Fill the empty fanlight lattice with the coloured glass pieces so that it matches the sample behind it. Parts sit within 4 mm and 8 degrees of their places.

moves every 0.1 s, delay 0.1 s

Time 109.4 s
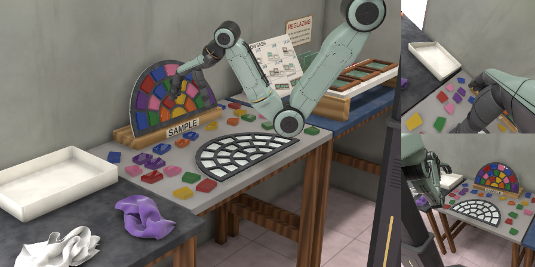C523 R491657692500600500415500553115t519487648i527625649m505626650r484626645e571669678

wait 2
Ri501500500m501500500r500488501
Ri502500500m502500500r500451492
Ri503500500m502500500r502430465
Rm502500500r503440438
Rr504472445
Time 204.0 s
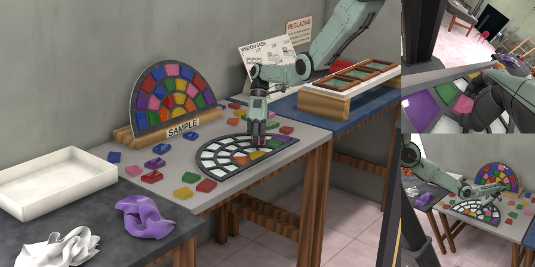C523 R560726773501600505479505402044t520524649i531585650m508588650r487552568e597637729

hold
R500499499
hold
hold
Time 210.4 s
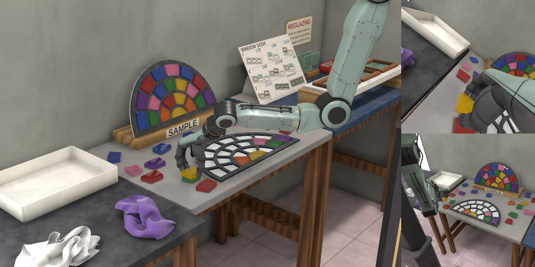C523 R494715682499600501427499568043t519524649i531587650m508585650r487550571e606658670

R532493559501506500500
R532495560501506500500
R531497559502506500500r500501499
R531499559502506500500
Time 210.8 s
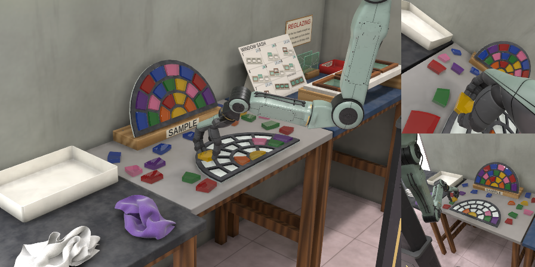C523 R508711707499600501433498574043t520524649i530587650m508585650r487551568e618660673

R532501559502506500500
R532502559502506501500
R532503559502505501500
R532505560502506500500
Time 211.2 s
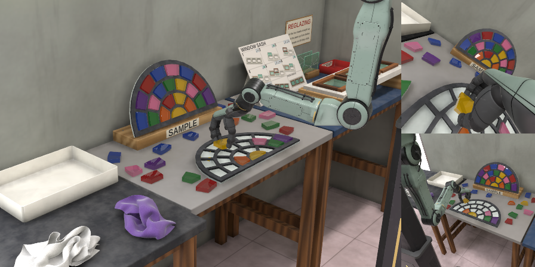C523 R523711733498600502440497580043t520524649i530587650m508585650r487551567e623660673

R531508559502506500500
R530511557502506500500
R525513548502505500500
R518513537502504500500
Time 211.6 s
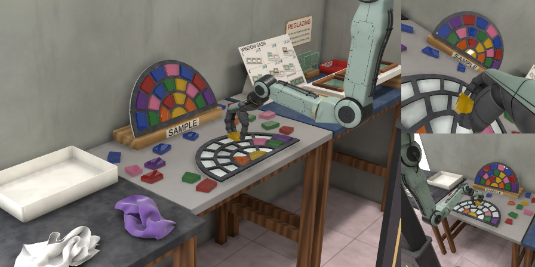C523 R538715759497600504446496584043t520524649i530587650m508585650r487551567e622660675

R512513524
R507512513
R503509506
R500505502501501500500
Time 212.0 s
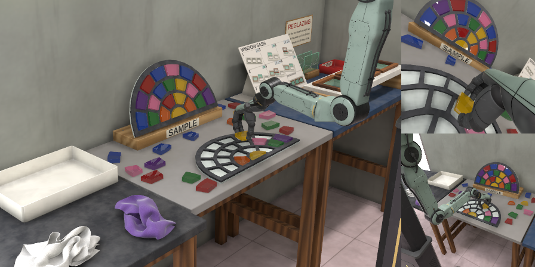C523 R544720771497600505449495586043t520524648i530587650m508585650r487551567e620660679

R500502500
hold
hold
hold
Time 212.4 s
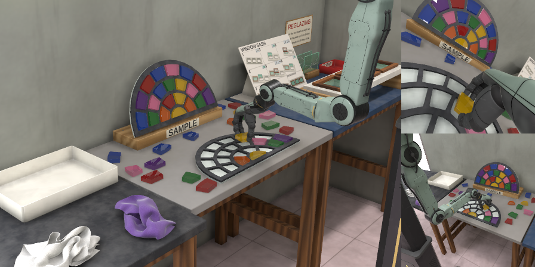C523 R544722771498600505450494586043t520524648i530587650m508585650r487551567e620660679

R500505500
R500510501499501501500
R500509501
R500505500499501500500
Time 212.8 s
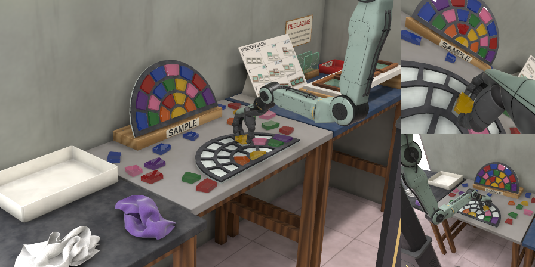C523 R544725771497600505451494587043t520524648i530587650m508585650r487551567e620660679

R501502499497500499500
R501501498496500498500
R500500499497500499500
hold
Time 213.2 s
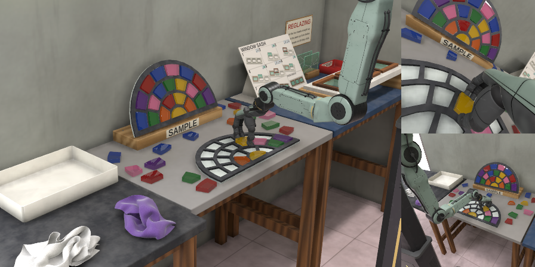C523 R544726771498600501451499587043t520524648i530587650m508585650r487551567e619660680

hold
hold
R501501500t500507499i500496499m500497499
R500502501t501500500i500499500m500499500
Rt500499500i500501500m500501500
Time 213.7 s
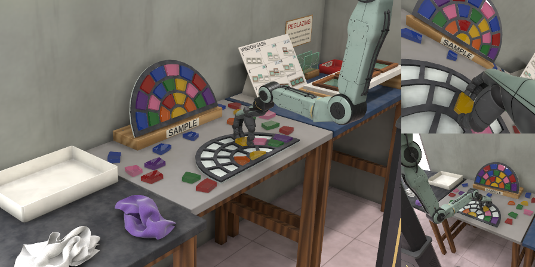C523 R544726771498600500451499587044t519523649i531587650m508585650r487551567e619660681

R500499500
R500495500t500500499i500501500m500501500
R500489500t500499500i500502500m500501500
R500485500t500496500i500505500m500507500r500499504
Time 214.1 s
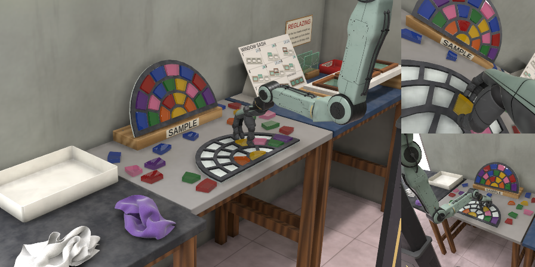C523 R544725771498600500451499587046t520522648i531588650m508586650r487551567e619660681

R502483501500501500500t500493501i500508500m500510500r500499506
R507482506500505499500t500490500i500510500m500512500r500499507
R514483513500511499500t500489500i500510500m500511500r500499507
R523486522500518500500t500489500i500510500m500510500r500499506
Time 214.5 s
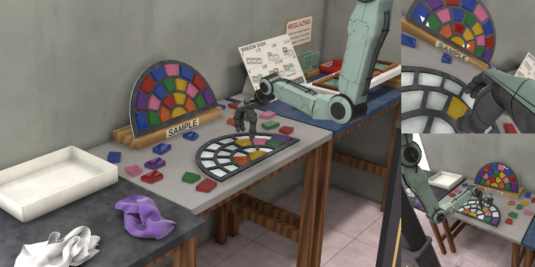C523 R547717773499600500456499590065t519514649i531598650m508598650r487550574e619660680

R531490529500524500500t500494500m500507500r500499505
R536494534500528499500
R539498536500530499500
R540499538500530499500
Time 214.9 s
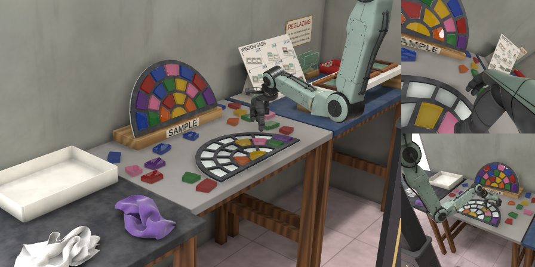C523 R561713786498600500492500600081t519506649i531606650m508606650r487549580e618659684

R541500538500531498500
R540501538500531498500
R539502536500530499500
R533503531500526499500
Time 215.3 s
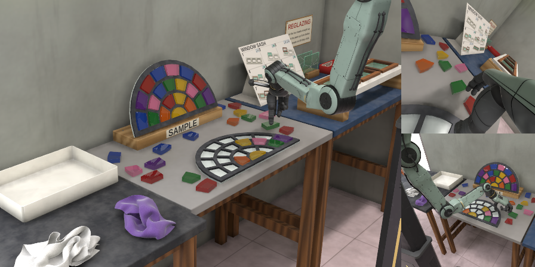C523 R581714804499600500543501590081t519506649i531606650m508606650r487549580e612656698

R526502524500520498500
R518501516500513498500
R511501509501508499500
R505501504
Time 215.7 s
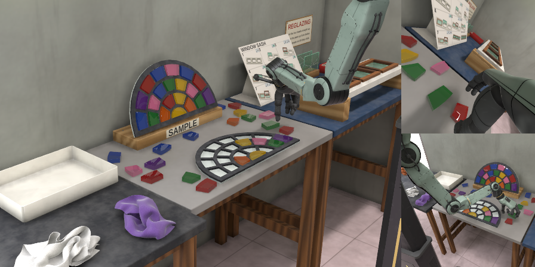C523 R590714811500600500562500579081t519506649i531606650m508606650r487549580e610653706

hold
hold
hold
B502500500
B509500500
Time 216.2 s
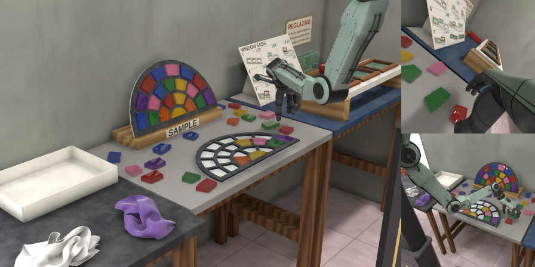C523 R590715812500600500563500578081t519506649i531606650m508606650r487549580e610653707

B520500500
B530500500
B539500499
B546500499
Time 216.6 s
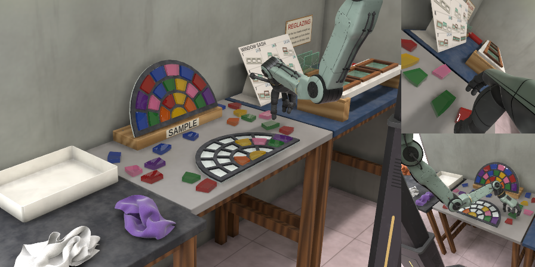C523 R584714816500600501563500578081t519506649i531606650m508606650r487549580e603653711

B551500499
B555500500
B558500500
B558500499
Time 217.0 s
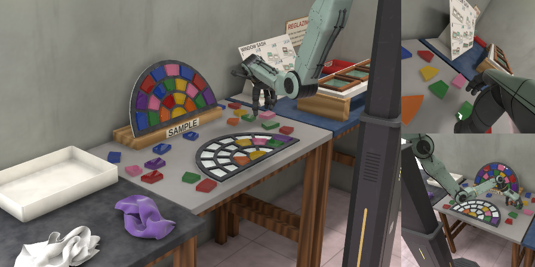C523 R565715828500600501563499578081t519506649i531606650m508606650r487549580e584653723

B556500499
B552500500
B546500500
B539500500
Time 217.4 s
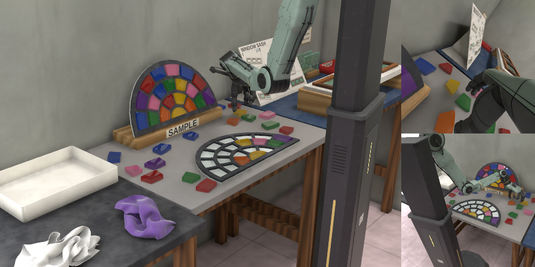C523 R541715842500600500563499578081t519506649i531606650m508606650r487549580e559653738

B531500500
B521500500
B510500500
hold
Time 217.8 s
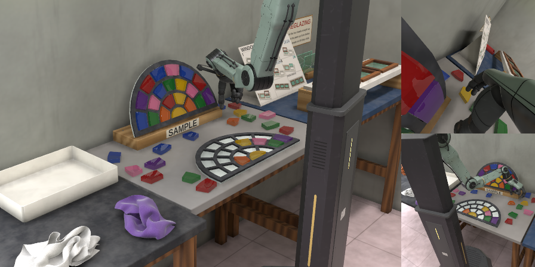C523 R531715848501600500563499578081t519506649i531606650m508606650r487549580e551653743

hold
hold
hold
hold
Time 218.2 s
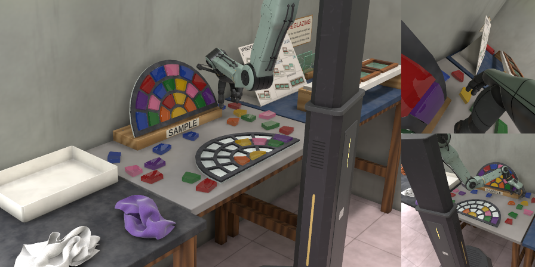C523 R532714848500600501563499578081t519506649i531606650m508606650r487549580e551653743

hold
hold
R502499500
R505500504500504500500
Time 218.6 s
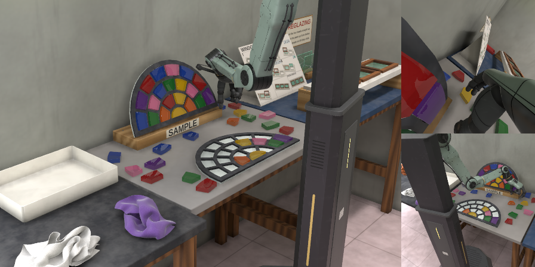C523 R531715848500600500563499578081t519506649i531606650m508606650r487549580e551653743

R510501509500508500500
R518502517500513500500
R525504521500518500500
R526505522500519500500
